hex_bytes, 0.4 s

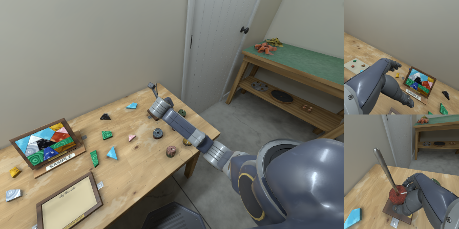R -74 514 534, -51 73 45, 75 12 65, 35, tips 16 11 125, 15 76 125, 6 45 63, -10 42 56, -22 42 51. L -511 310 75, 12 64 76, 99 0 -15, 96, tips 15 12 123, 21 -106 124, 4 -106 125, -13 -107 122, -28 -104 102. Base. Head -21 48. Camera 1396, 0 74 67, 100 0 0

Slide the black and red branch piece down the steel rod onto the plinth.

8008008008008008008F77FE72B80D7F18DD81A8007F98148057F5811800800800800800800800800800000800800800800800800800800800800800800800800800800800800800800
